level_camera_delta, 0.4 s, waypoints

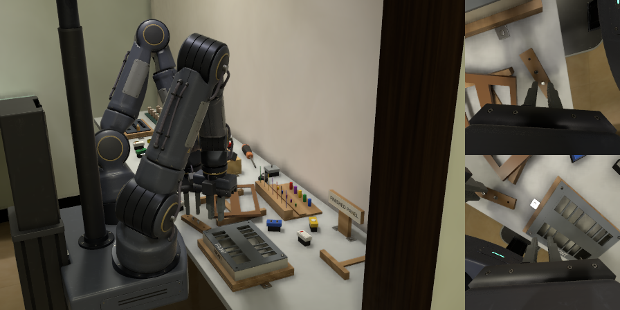R -62 705 1371, 0 100 0, 90 0 -44, 19. L -139 769 1531, 0 100 0, -100 0 -6, 19. Base. Camera 1576, -1 36 93, 100 2 0

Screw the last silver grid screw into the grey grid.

R500500500 L499517500 B500500500
